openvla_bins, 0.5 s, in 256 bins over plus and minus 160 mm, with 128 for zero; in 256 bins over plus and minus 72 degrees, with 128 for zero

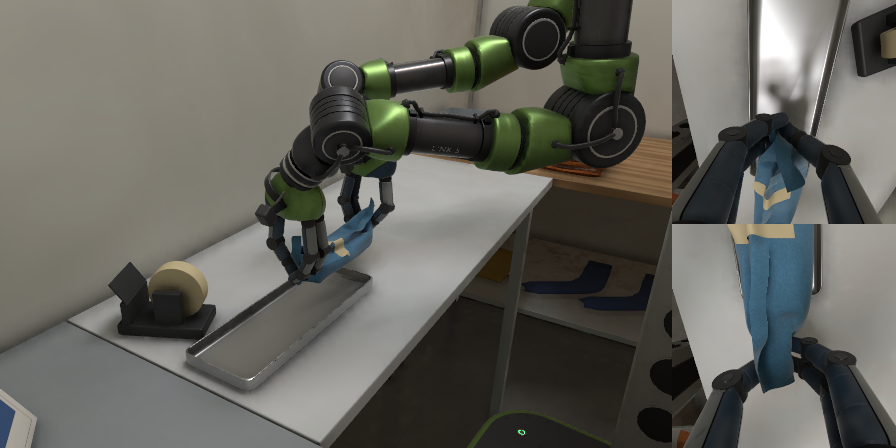R 50 0 989, -7 95 30, -85 -21 48, 0, tips 0 -6 145, 12 8 146, -12 4 147. L -58 68 828, -1 92 40, -85 -22 48, 0, tips 0 3 146, 12 -3 147, -12 -9 147. Base. Camera 470, 1 -92 -39

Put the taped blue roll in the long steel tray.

128 128 128 128 128 128 0 128 128 128 128 128 128 128 128 128 128 128 128 128 128 128 0 128 128 128 128 128 128 128 128 128 127 136 128
